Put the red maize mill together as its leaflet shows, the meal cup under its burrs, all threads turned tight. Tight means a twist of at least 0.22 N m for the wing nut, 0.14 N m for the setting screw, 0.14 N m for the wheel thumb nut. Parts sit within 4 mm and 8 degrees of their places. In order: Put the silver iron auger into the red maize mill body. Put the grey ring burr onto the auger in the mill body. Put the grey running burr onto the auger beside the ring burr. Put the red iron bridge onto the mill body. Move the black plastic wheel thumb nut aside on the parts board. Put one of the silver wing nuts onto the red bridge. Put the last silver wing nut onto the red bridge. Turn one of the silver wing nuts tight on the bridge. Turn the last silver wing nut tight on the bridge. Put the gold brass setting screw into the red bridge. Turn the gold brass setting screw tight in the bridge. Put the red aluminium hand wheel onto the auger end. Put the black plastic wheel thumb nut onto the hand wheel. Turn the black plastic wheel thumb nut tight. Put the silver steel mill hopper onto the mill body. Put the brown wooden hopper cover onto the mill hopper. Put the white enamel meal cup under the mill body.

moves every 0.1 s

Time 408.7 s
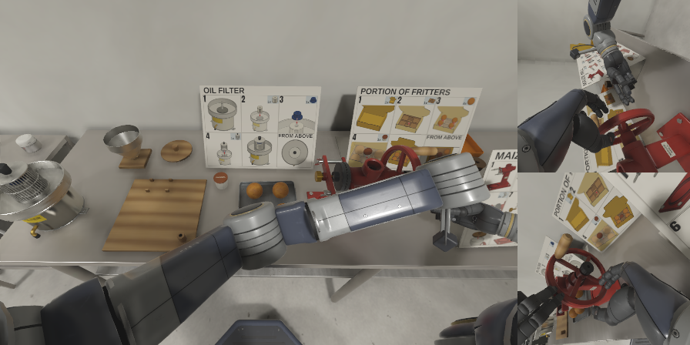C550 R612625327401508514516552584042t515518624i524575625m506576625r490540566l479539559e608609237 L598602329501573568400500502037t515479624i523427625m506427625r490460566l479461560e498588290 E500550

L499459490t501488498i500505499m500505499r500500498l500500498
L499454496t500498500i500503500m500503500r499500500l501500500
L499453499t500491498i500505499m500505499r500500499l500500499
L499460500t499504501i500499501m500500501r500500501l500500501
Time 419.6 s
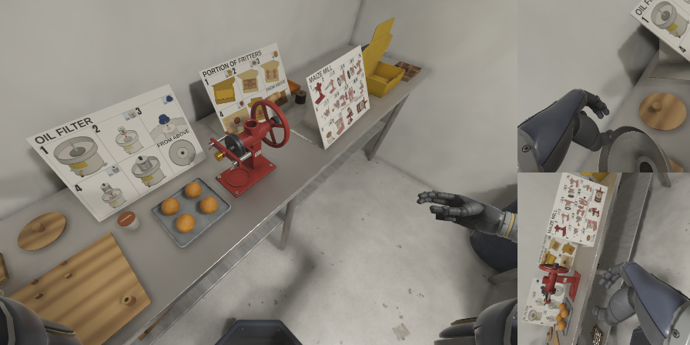C550 R612624328401508514516552584042t515518624i524575625m506576625r490540566l479539559e609609238 L307623308495598520523521405030t515475624i523431626m506430625r490460566l478461560e385597262 E500550

L501512499
L501524499
L500527499
L500521498
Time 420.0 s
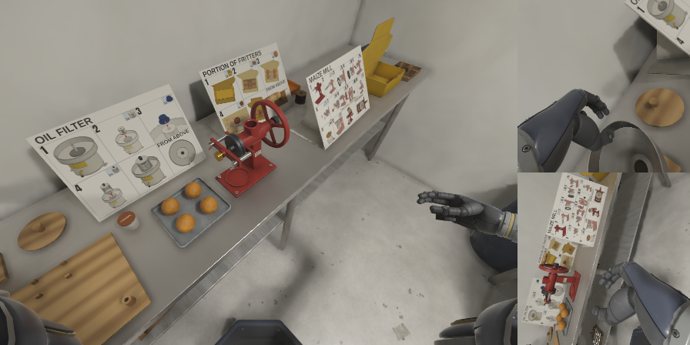C550 R612624328401508514516552584042t515518624i524575625m506576625r490540566l479539559e609609238 L307631308495598520523521405030t515475624i523431626m506430625r490460566l478461560e386599261 E500550

L500511498
L501503499
hold
Lt500497500i500505500m500504500
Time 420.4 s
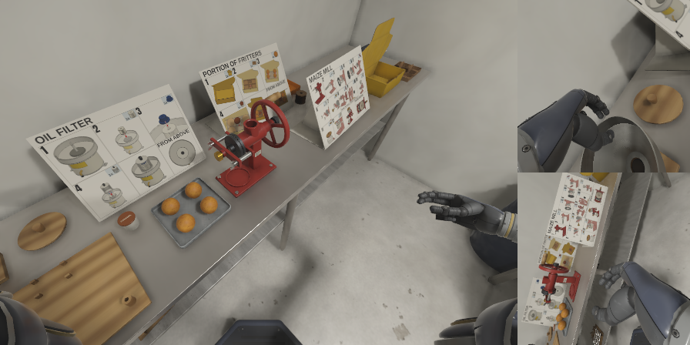C550 R612624328401508514516552584042t515518624i524575625m506576625r490540566l479539559e609609238 L307634308495598521523521405030t515475624i523431626m506430625r490460566l478461560e387600261 E500550

Lt500496500m500505500
L500499499t500496500i500506500m500505500
Lt500497500i500506500m500505500
Lt500497501i500506500m500505500
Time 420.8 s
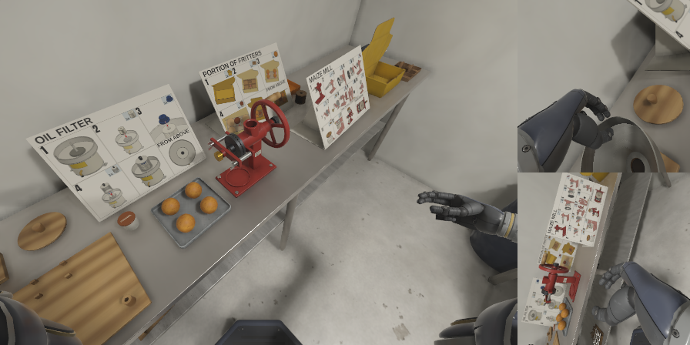C550 R612624328401508514516552584042t515518624i524575625m506576625r490540566l479539559e609609238 L307634308495598520523521405019t515471624i523438626m506436625r490460566l478461560e387600261 E500550

Lt500497501i500506500m500505500
Lt500496500i500506500m500505500
Lt500494500i500506500m500505500
Lt500494500i500506500m500505500
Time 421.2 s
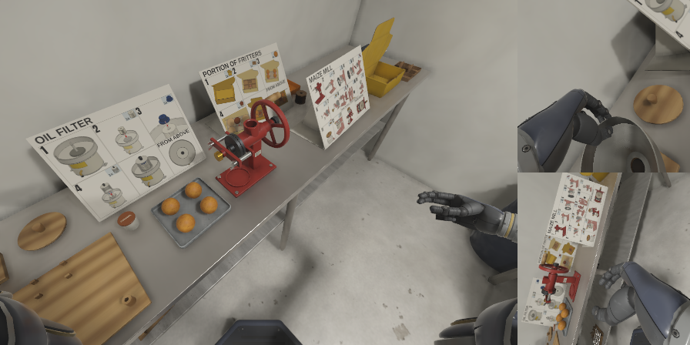C550 R612624328401508514516552584042t515518624i524575625m506576625r490540566l479539559e609609238 L307634308495598520523521405007t515466625i524445626m506443625r490460566l479461560e387600261 E500550

Lt500494500m500505500
Lt500494500i500503499m500505500
Lt500493498i499506498m500503499
Lt502479491i497513495m499508495r500500498l500500498
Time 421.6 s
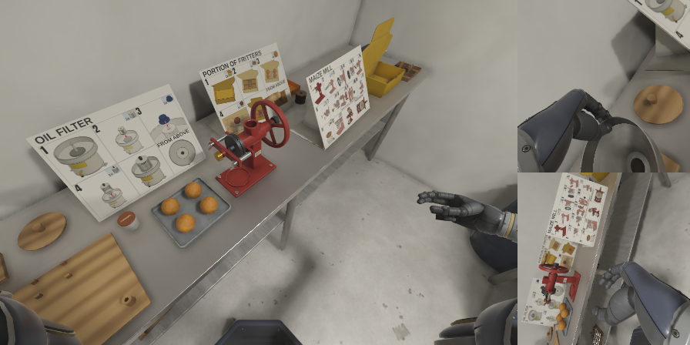C550 R612624328401508514516552584042t515518624i524575625m506576625r490540566l479539559e609609238 L307634308495598520523521405000t515462625i524448626m506448626r490460566l478461559e387600261 E500550

Lt504467483i494519492m498514491r500500497l501500497
Lt505464480i493520490m498516490r500500497
L500499499499500500500t505463480i492521490m497517490r500500497l501499497
L500498500495500499500r500500497
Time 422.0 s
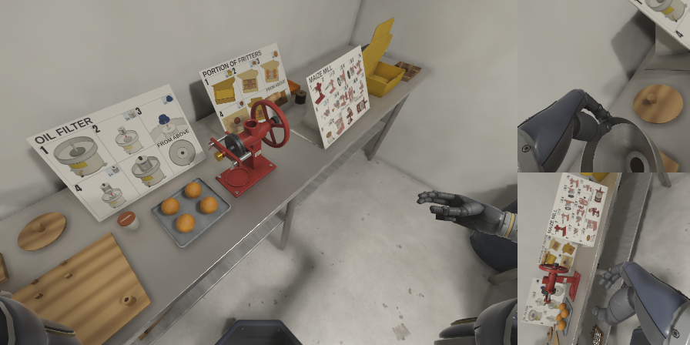C550 R612624328401508514516552584042t515518624i524575625m506576625r490540566l479539559e609609238 L307634308495598520523520405000t516460624i525450626m507448625r490460562l479460556e387600261 E500550

L500497501490500497500r500500497l500500498
L500494502487500497500r500500497l500500498
L500489502487500497500
L504477502492501498500r500499497l500499498
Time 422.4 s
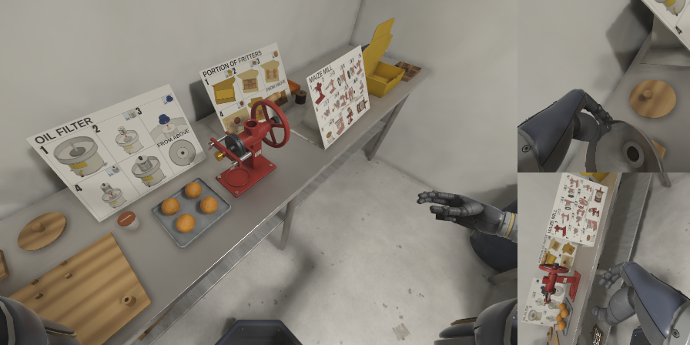C550 R613624328401508514516552584042t515518624i524575625m506576625r490540566l479539559e609609238 L307632308500600502524502403000t515461625i524451625m506449625r490460559l479460553e384593263 E500550

L511466503
L526465508
L541472513499501500500t507461479i494518491m498515491r499499499l500499499
L549479518499502500500
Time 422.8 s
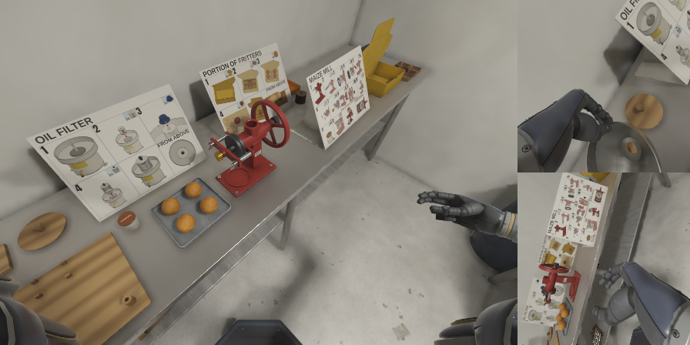C550 R613624328401508514516552584042t515518624i524575625m506576625r490540566l479539559e609609238 L318619312500600500523500403000t514462625i524452625m506450624r490459557l478459552e387598266 E500550

L550483519500502500500
L550486520500502499500r500498499
L550488520500502499500
L550489521500503499500
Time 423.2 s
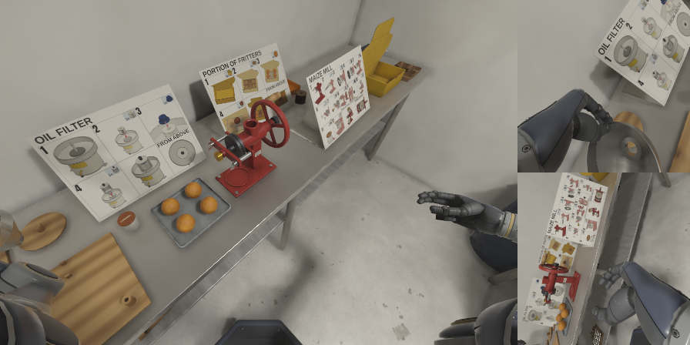C550 R612624327401508514516552584042t515518624i524575625m506576625r490540566l479539559e609609238 L342612322499600500520501402000t514462625i524452625m507449624r490457556l478458551e397608271 E500550

L550490522
L550490523499502499500
L549490523499502499500
L549490522500502499500
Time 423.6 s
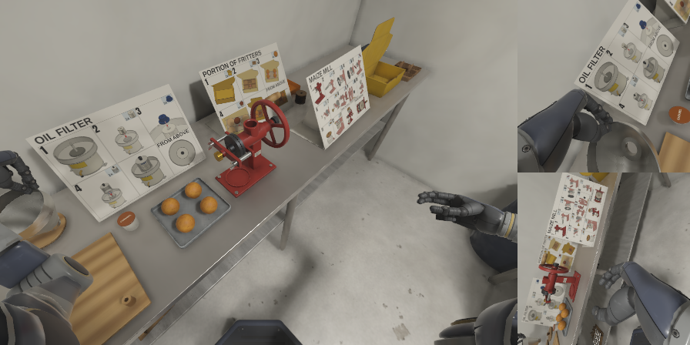C550 R612624327401508514516552584042t515518624i524575625m506576625r490540566l479539559e609609238 L361608331499600500517500402000t514462625i524452625m507449624r490457556l478458551e405613276 E500550

L549491522500502499500
L549491522499502500500
L549490522499502500500
L549490522
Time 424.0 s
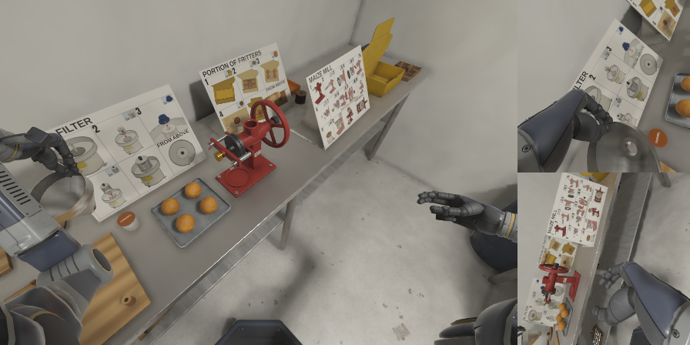C550 R612624327401508514516552584042t515518624i524575625m506576625r490540566l479539559e609609238 L385604342499600500514500401000t514462625i524452625m507449624r490457556l478458551e413615281 E500550

L548490521500502499500t508461478
L549489519e511497513
L549488519500502500500
L550488518500502500500
